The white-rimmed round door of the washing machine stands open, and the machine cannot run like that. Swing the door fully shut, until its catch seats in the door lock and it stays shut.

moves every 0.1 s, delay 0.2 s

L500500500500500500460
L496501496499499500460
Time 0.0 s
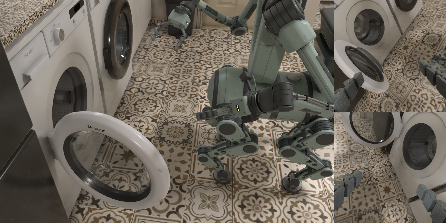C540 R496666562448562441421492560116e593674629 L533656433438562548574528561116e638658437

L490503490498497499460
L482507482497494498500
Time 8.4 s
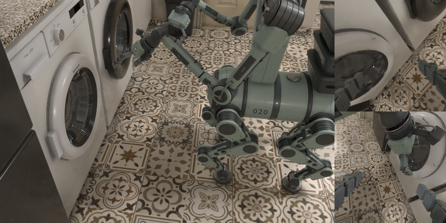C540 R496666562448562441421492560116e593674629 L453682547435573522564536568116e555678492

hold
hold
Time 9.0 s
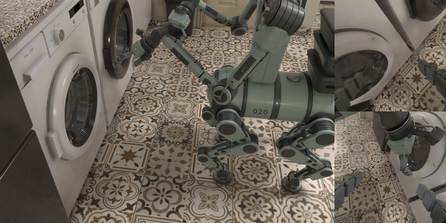C540 R496666562448562441421492560116e593674629 L453682547435573522564536568116e555678492

done
